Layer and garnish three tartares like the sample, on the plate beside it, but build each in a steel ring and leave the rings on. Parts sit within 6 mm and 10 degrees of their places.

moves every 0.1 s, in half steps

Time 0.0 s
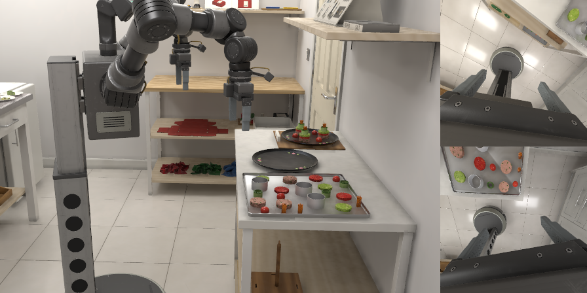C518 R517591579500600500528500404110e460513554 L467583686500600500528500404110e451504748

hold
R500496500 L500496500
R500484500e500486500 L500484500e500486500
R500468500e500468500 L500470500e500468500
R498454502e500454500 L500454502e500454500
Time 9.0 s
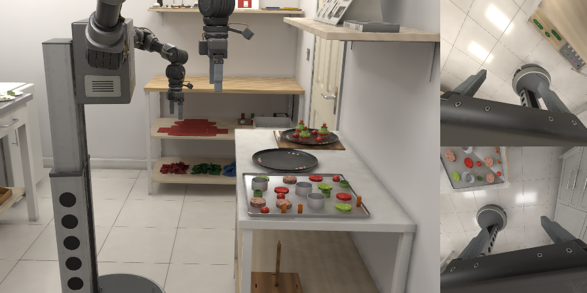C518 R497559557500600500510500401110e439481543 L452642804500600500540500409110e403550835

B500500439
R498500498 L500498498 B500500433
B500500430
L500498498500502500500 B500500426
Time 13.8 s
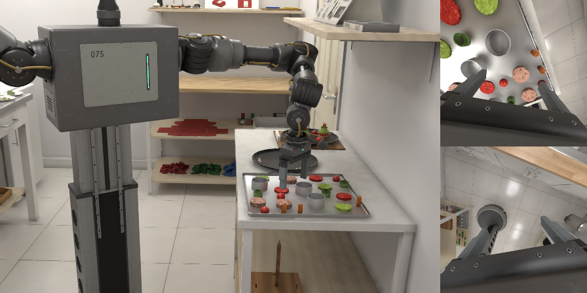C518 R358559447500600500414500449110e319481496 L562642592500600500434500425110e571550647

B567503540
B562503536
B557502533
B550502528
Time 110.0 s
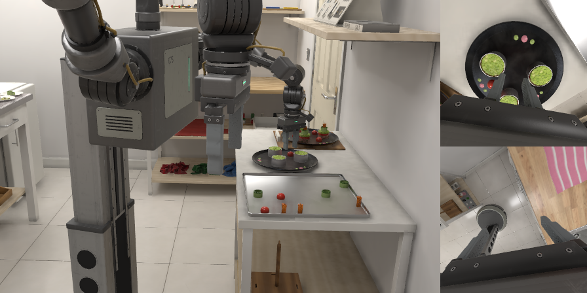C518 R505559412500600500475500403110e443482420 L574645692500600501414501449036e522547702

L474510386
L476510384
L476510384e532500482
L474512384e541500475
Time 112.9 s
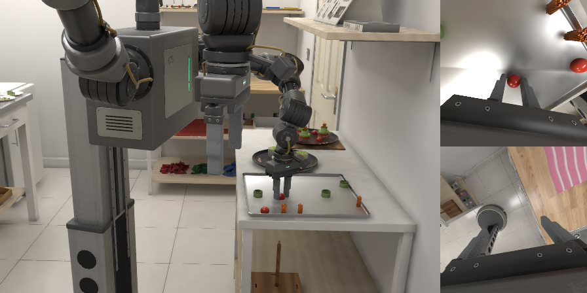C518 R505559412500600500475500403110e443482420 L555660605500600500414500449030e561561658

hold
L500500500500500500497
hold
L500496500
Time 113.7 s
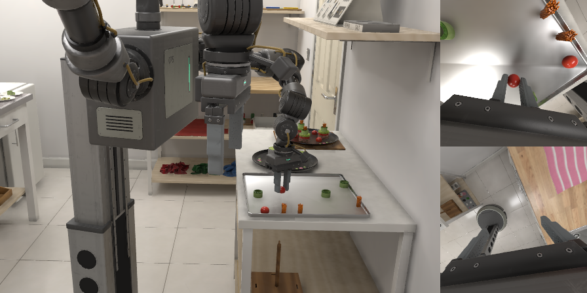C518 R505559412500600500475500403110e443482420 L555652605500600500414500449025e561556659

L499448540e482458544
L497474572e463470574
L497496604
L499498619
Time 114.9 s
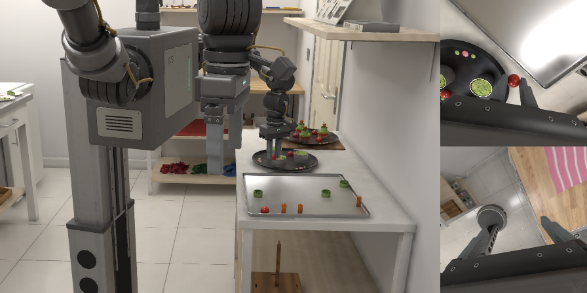C518 R505559412500600500475500403110e443482420 L554645666500600500414500448025e517547704

L499500623
L499500623
L498500613
L498506598
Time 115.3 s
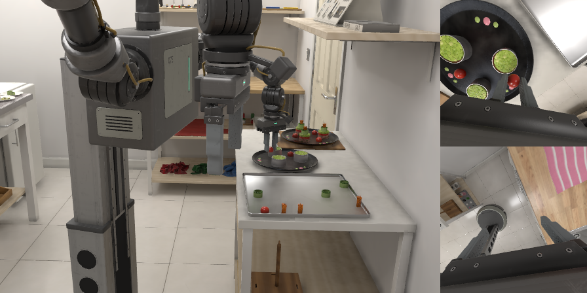C518 R505559412500600500475500403110e443482420 L554645690500600500414500448025e505546709

L500524566
L500542536
L500548514
L501540504
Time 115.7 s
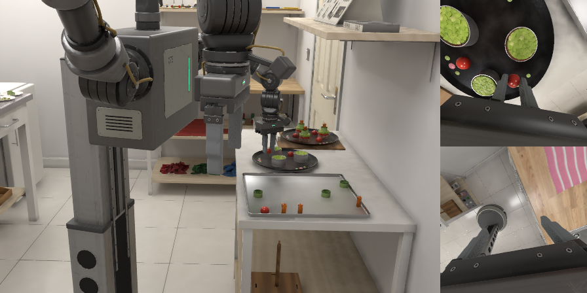C518 R505559412500600500475500403110e443482420 L554652699500600500414500449025e505547709

L500524498
hold
hold
hold
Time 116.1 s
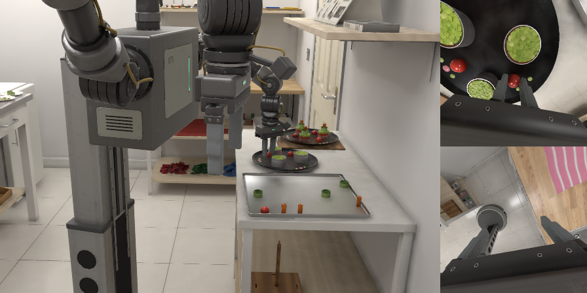C518 R505559412500600500475500403110e443482420 L554655699500600500414500449025e507547708

hold
L502510500
L502518500
L500522500
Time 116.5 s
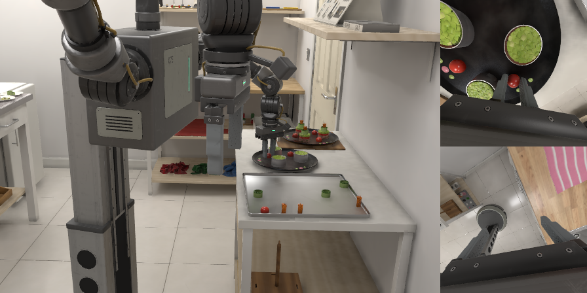C518 R505559412500600500475500403110e443482420 L554657699500600500414500449025e508548708

L500518500500500500511
hold
hold
hold
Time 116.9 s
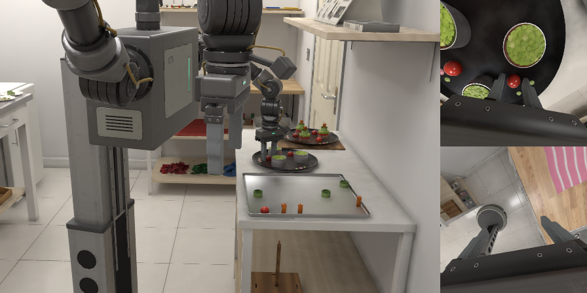C518 R505559412500600500475500403110e443482420 L554659699500600500414500449036e509548707

L500496498
L500474500
L500450500
L499434496
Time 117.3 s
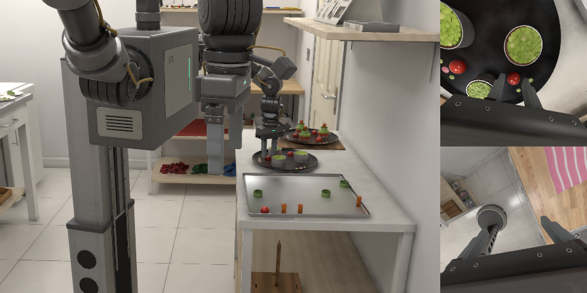C518 R505559412500600500475500403110e443482420 L554654699500600500414500448036e506547708

L496432483
L493452455
L489476422500502500500
L489498394
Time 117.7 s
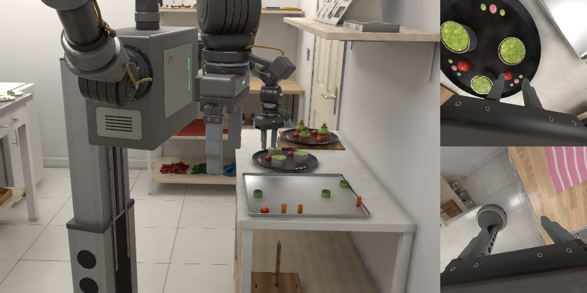C518 R504559412500600500474500403110e443482420 L553645691501600500414501449036e503545709

L487506379
L485510373498502502500
L483510375498504502500e574506473
L483510377e585504462
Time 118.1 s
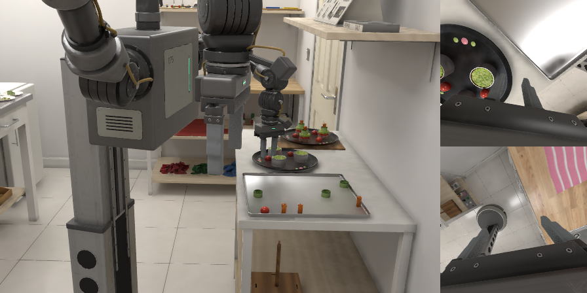C518 R505559412500600500474500403110e443481420 L550646667500600500413500450036e513547705

L485510375500502500500
L485510375500502500500
L485510375
L483510375498504500500
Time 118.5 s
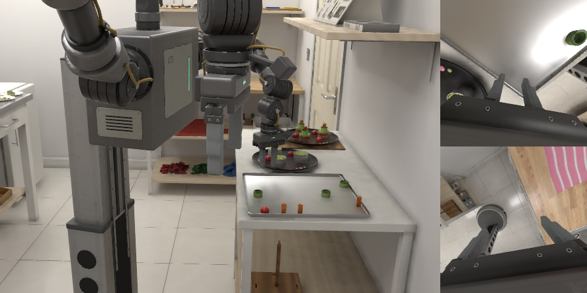C518 R505559412500600500475500403110e443482420 L547648643500600500412501452036e533549694

L483510377
L483510375e607520382
L483510373500502502500e603524370
L485510375e590524362
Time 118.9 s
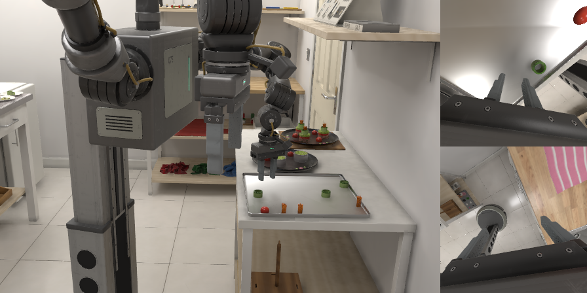C518 R505559412500600500475500403110e443481420 L544650619501600500412501453036e554554672

L485510375500502502500e574526356
L485510375500502500500e565520351
L483510379500504500500e548520353
L483508389e534516369
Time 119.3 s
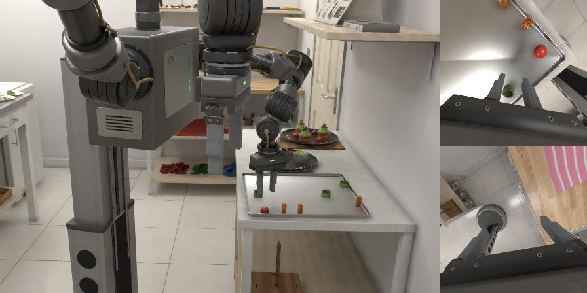C518 R505559412500600500475500403110e443482420 L541652595500600501411500455036e567559643

L488506404498502500500e518514389
L493506429
L494504453500502500500
L497502477
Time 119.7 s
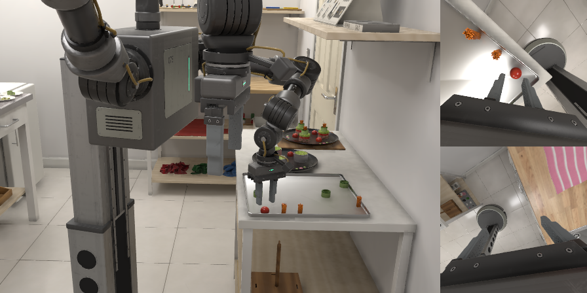C518 R505559412500600500475500403110e443481420 L539654579500600500410500456036e570561626

L499500492
hold
hold
hold
L500516500
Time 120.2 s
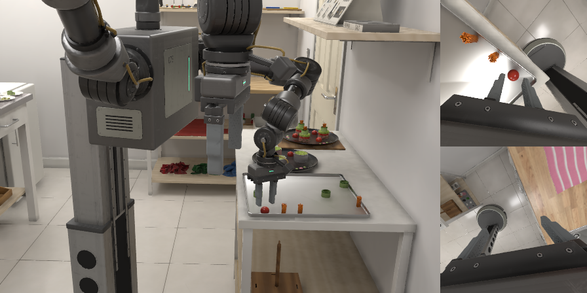C518 R505559412500600500475500403110e443481420 L539654578500600500410500456036e570561624

L502530500500500500497
L502534502
L502526502
L500516502498500500497
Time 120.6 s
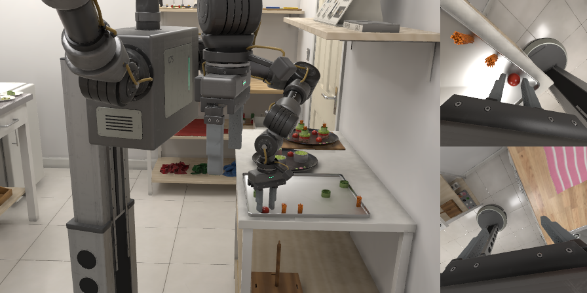C518 R505559412500600500475500403110e443481420 L540659578500600500410500456033e569565625

hold
hold
L500498500500500500497
hold
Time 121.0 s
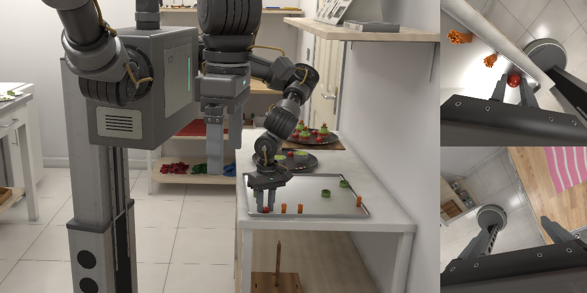C518 R505559412500600500475500403110e443481420 L539660578500600500410500456027e569566626

L500500500500500500497
hold
L500496500
L500478500
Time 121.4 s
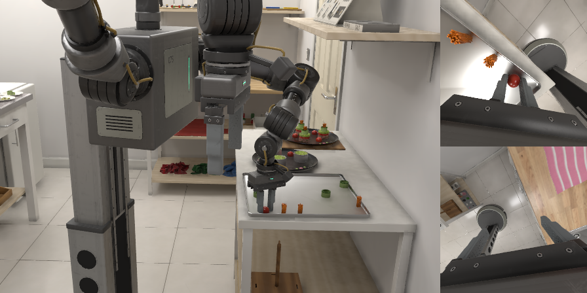C518 R505559412500600500475500403110e443481420 L539660578500600500410500456025e569566626

L502458502
L506450515e507454509
L512456534e507446529
L522470565e497454570
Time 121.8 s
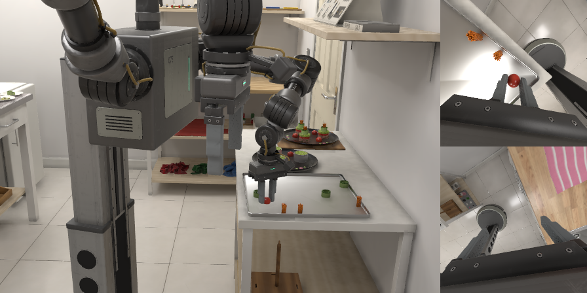C518 R505559412500600500475500403110e443482420 L541652581500600500410500456025e570558628

L533484591e485468609
L541494610500500500500
L542498614
L541500612
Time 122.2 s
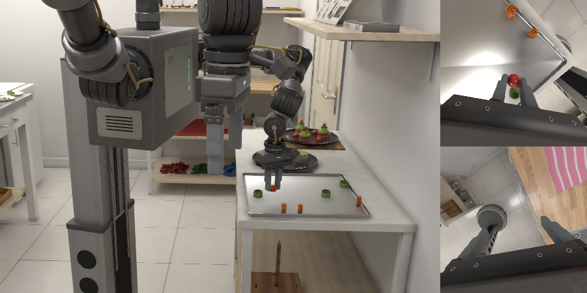C518 R505559412500600500475500403110e443482420 L548649600500600500410500456025e565553652

L541500610
L541498608
L543498608e435478599
L541500610
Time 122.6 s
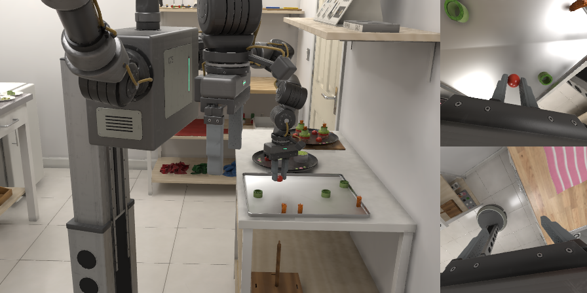C518 R505559412500600500474500403110e443482420 L556649621500600500410500456025e553550675

L541500610
L541500610
L543498608
L543498610
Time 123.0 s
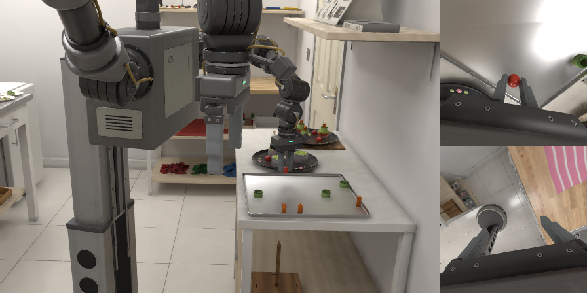C518 R505559412500600500475500403110e443482420 L563649640500600499410499456025e540548689

L543498610
L541500610e460490531
L541500610
L541502608
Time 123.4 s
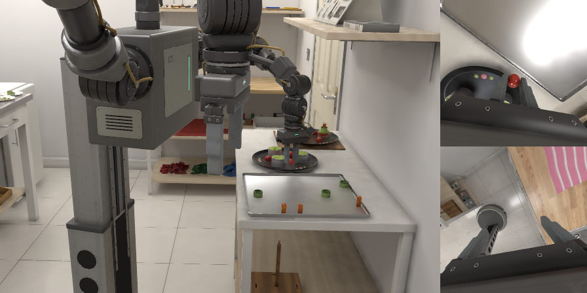C518 R505559412500600500474500403110e443481420 L572649665500600499410500456025e531546696

L540504604
L535510589
L527516572
L515526542
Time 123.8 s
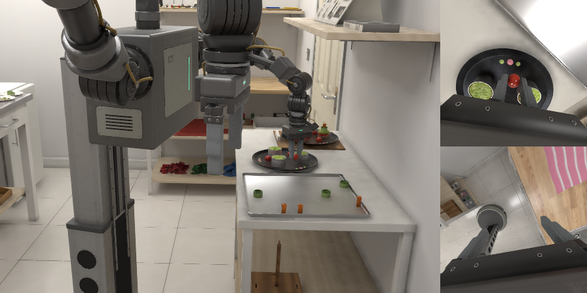C518 R505559412500600500475500403110e443481419 L579651682500600499410499456025e530547697

L506528517
L500522502
L500508498
hold
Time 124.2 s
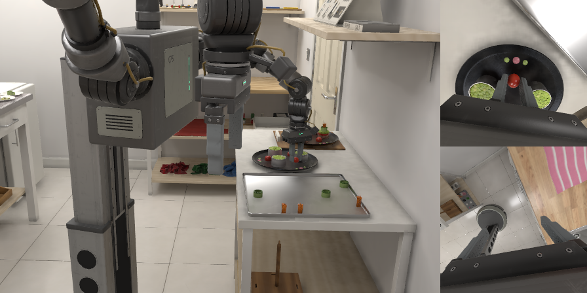C518 R505559412500600500475500403110e443481420 L579655685500600500410500456025e531549696

hold
hold
L500510500
L500518500
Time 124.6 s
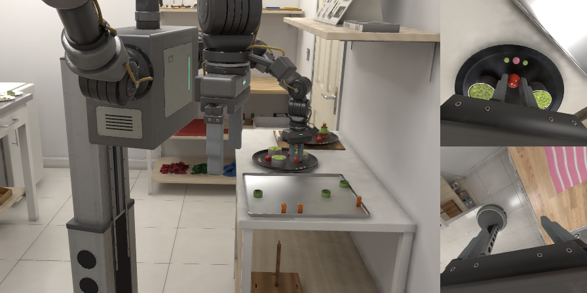C518 R505559412500600500475500403110e443481420 L579656685500600500410500456025e531549696

L500522500
L500516500500500500511
L498510500
hold
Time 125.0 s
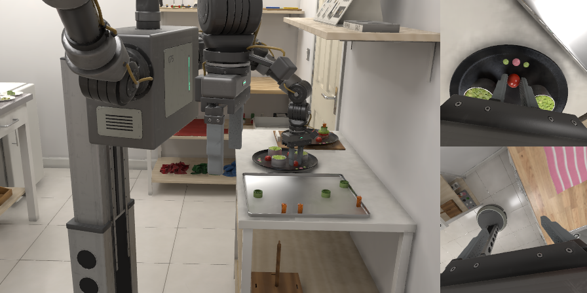C518 R505559412500600500475500403110e443481420 L579659685500600500410500456034e532551695

hold
L500496500
L502478500
L505456495e493476507
